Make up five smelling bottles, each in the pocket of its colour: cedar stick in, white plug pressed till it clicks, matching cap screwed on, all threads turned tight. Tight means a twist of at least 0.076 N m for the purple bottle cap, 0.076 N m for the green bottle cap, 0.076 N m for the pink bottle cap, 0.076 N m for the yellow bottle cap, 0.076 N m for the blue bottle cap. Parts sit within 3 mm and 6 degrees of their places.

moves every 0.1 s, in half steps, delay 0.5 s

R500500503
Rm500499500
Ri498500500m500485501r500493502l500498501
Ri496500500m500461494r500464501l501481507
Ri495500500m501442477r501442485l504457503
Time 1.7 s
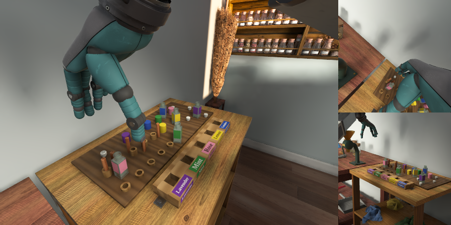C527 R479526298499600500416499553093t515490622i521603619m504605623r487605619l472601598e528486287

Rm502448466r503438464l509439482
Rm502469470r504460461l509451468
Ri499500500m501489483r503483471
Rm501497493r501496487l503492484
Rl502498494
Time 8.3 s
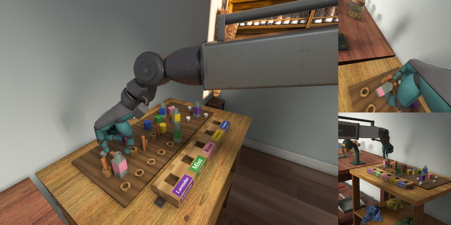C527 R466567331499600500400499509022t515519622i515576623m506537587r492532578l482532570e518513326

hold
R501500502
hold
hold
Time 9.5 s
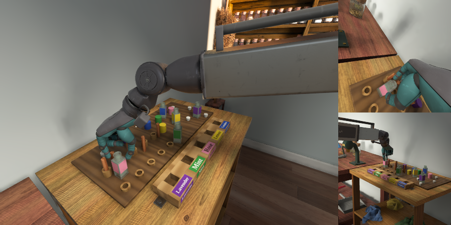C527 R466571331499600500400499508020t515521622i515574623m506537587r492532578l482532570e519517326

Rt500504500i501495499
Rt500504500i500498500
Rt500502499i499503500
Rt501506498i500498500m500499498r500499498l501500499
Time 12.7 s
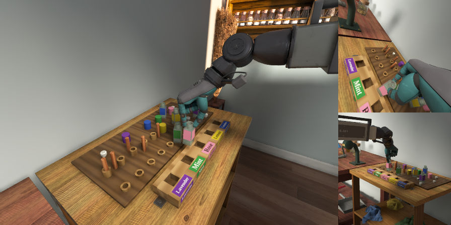C527 R519560352498600500401498511000t515532622i516562622m507532570r492529564l483531557e569508340

hold
hold
R497504502498508494500
R497508502497516492500
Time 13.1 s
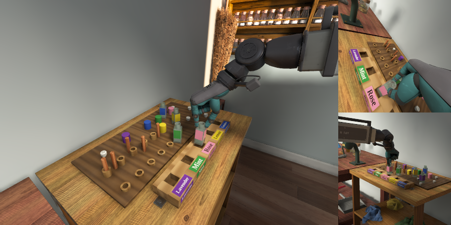C527 R527563355499600500401499511000t515532622i516562622m507532570r492529564l483531557e575510342

R497510502496512495500t502515495i502489498
R498514501
R498522501
R500528500
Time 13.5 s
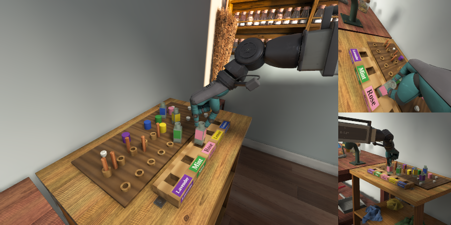C527 R527563356499600500401499512000t515532622i516562622m507532570r492529564l483531557e575510342

R501524502
R500514503
R500508503
hold
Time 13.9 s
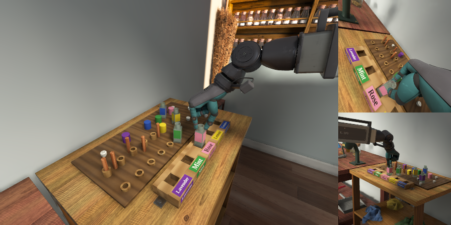C527 R526567356503600498402503519000t515533622i516562622m507532570r492529564l483531557e573512341

hold
hold
hold
hold
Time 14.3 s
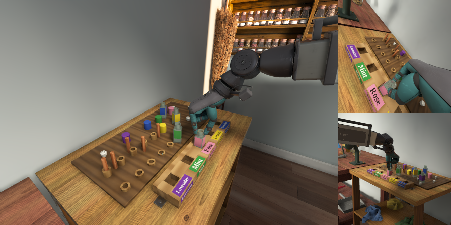C527 R526570356502600498402503519000t515533622i516562622m507532570r492529564l483531557e573515341

R498502501
Rt503515494
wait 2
Rt501508498i500495499r500500499l500499500
R498502501500498500500t499500500i500499500r500500499l500500499
Rt500499500i500501500r500500501l500501500
Rr500500501l500501500
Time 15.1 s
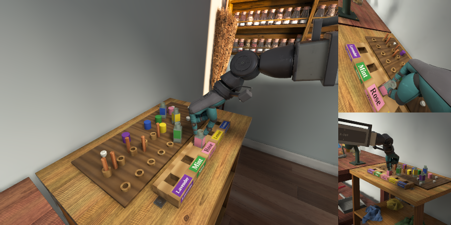C527 R526571356502600498402503519000t516533622i516562622m507532570r492529564l483531557e573515341

Rt500499500i500501500r500500501
Ri500501500r500500499
Rt500495500i500505501m500500501r499500500l501500501
R500488503500502500500t500491500i499509501m500500506r500500504l501499506
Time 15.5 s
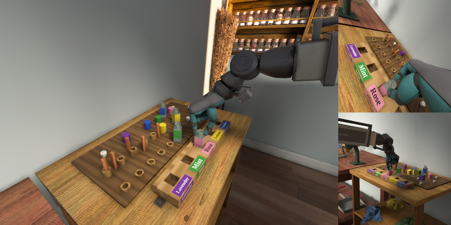C527 R526571356502600498402503518001t515531622i516563622m507532570r492529564l483531556e573515341

R498466504500504500500t500486499i499510500m500502511r500501509l500500506
R481456514500508500500t500492500i499508500m500502507l499500507
R456460532501514502500m500501504r499502506
R438474544502518503500m500501503r499502505l500501508
R432486549502518503500t500501500l500501506
R443504541502516503500m499501503r500501503l500501505
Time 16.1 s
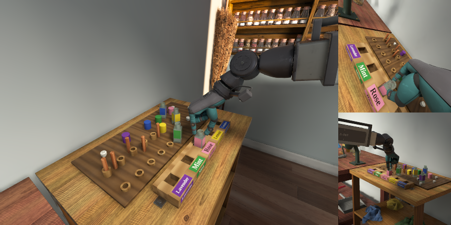C527 R526570356502600498402503518009t515527622i516568623m507532572r492529566l483531558e573515341

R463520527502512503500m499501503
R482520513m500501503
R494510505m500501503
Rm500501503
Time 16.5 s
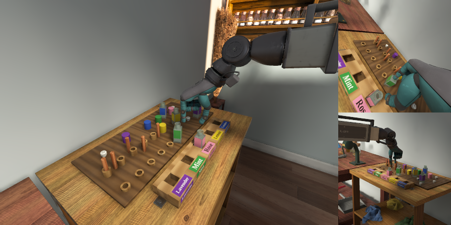C527 R516561363501600499404501529022t515518622i515576623m507534581r491531576l482532567e562508346

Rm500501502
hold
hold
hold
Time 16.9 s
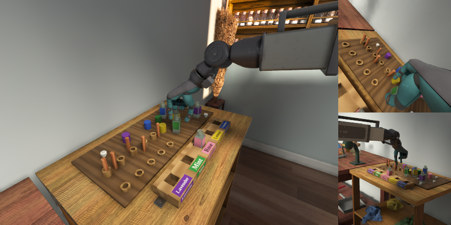C527 R509564367499600499407500536022t515519622i515576623m506535584r491532578l482532570e557511348

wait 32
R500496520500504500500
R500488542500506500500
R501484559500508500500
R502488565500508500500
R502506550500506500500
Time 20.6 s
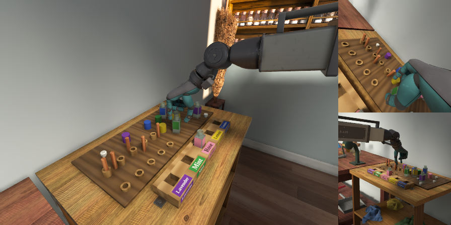C527 R509564367499600500407499536022t515519622i515576623m506536587r491532578l482532570e557511348

R499520530500506500500
R499516513
hold
hold
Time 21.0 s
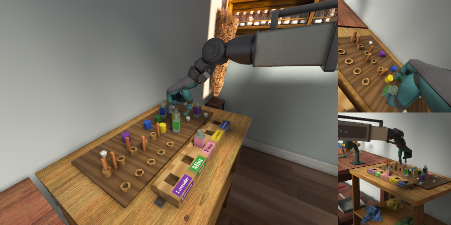C527 R509562378499600500409499541022t515519622i515576623m506536587r491532578l482532570e556509356

hold
hold
hold
hold
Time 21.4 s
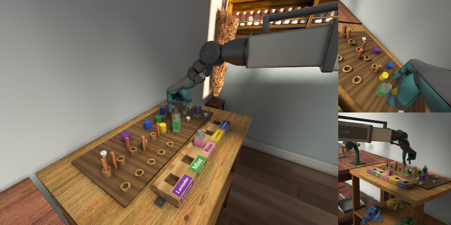C527 R509564382499600500410499543022t515519622i515576623m506536587r491532578l482532570e556511359

hold
R498510501t500503500i500489499
R497520500502498499500t500505500i501487499
R498524501
R498522501t500504500i500497500
R500518500t500504500i500499500
R500512500t500504500
Rt499504500i500497499
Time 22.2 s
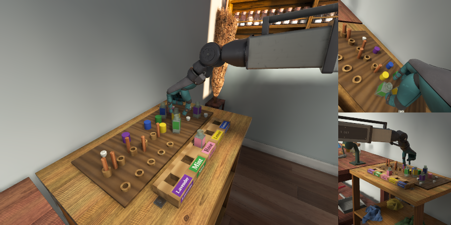C527 R509567382499600500409499542016t515521622i515568623m506536587r491532578l482532570e556513359

Rt500505500i501495499
Rt500505500i500498500
Rt500501500i499506501
Rt501506498i499500500m500500499r500499498l501500500
